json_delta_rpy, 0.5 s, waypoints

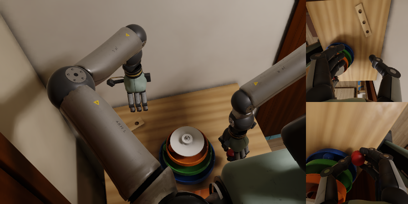R 391 -42 93, 0 1 -100, -89 -46 -1, 30, tips 0 -22 144, 23 15 145, 0 26 147, -23 12 145. L 603 256 265, -1 1 -100, 99 -15 -1, 62, tips 0 40 145, 23 -39 147, 0 -39 147, -23 -38 147. Base. Camera -56 273 1101, 60 -6 -80, -21 -97 -8

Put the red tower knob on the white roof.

{"right": {"position": {"x": 20.0, "y": 55.3, "z": 83.1}, "rotation": {"roll": -0.4, "pitch": -0.1, "yaw": 52.0}, "grip": 0.12, "thumb": {"thumb_x": 0.0, "thumb_y": 8.1, "thumb_z": -2.5}, "index": {"index_x": 0.0, "index_y": -1.1, "index_z": -0.4}, "middle": {"middle_x": 0.0, "middle_y": -13.3, "middle_z": -3.6}, "ring": {"ring_x": 0.0, "ring_y": -0.1, "ring_z": 0.0}}, "left": {"position": {"x": 0.1, "y": 0.0, "z": 0.0}, "thumb": {"thumb_x": 0.0, "thumb_y": 0.7, "thumb_z": 0.0}, "index": {"index_x": 0.0, "index_y": 0.7, "index_z": 0.3}, "middle": {"middle_x": 0.0, "middle_y": 0.4, "middle_z": 0.0}, "ring": {"ring_x": 0.0, "ring_y": -0.4, "ring_z": 0.0}}}
